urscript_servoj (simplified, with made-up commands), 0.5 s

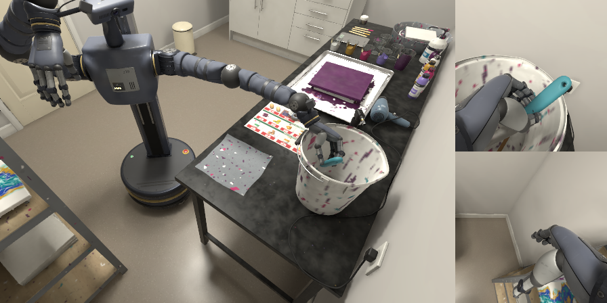R joints 130 4 -77 53 -95 103 -131, 554 3 502, 0 0 -100, 100 0 0, 96, tips 15 -12 123, 21 106 124, 4 106 125, -13 107 122, -28 104 102. L joints 100 54 -103 17 109 -33 49, 697 746 254, 77 -18 -61, -26 -97 -4, 22, tips 16 -27 124, 21 -65 125, 4 -64 125, -12 -62 122, -28 -61 109. Torso joints 558. Camera 1177 351 898, -66 8 -75, 12 99 0
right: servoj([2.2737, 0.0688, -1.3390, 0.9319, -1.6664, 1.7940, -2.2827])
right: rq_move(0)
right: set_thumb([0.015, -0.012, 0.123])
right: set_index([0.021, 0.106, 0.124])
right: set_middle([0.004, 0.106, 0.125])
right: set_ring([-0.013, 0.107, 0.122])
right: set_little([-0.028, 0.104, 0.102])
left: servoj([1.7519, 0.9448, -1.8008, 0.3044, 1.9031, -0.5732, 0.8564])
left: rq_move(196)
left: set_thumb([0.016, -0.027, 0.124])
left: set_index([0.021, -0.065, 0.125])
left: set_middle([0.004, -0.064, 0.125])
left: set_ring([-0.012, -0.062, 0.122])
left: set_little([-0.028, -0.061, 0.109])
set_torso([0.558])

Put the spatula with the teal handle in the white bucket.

left: servoj([1.7383, 0.9181, -1.8003, 0.2613, 1.9031, -0.5821, 0.8855])
left: rq_move(236)
left: set_thumb([0.017, -0.058, 0.112])
left: set_index([0.020, -0.048, 0.119])
left: set_middle([0.005, -0.056, 0.122])
left: set_ring([-0.012, -0.058, 0.120])
